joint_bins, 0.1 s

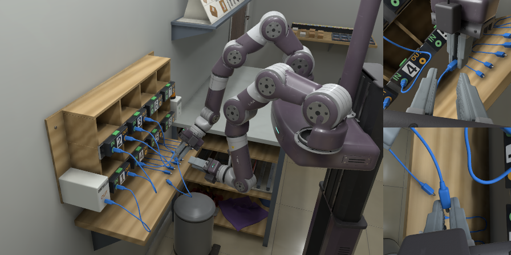R joints 6 42 77 52 -48 -38 -53, 494 -130 109, 58 41 -71, 78 0 63, 12. L joints -37 80 46 71 4 -104 126, 417 -61 137, 84 -54 -8, -37 -45 -82, 30. Torso joints 955. Base. Camera 374 1042 902, 5 -87 -48, -100 -7 3

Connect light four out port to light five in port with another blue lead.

134 135 126 121 108 119 109 0 123 131 124 123 133 134 129 81 128 128 128 128
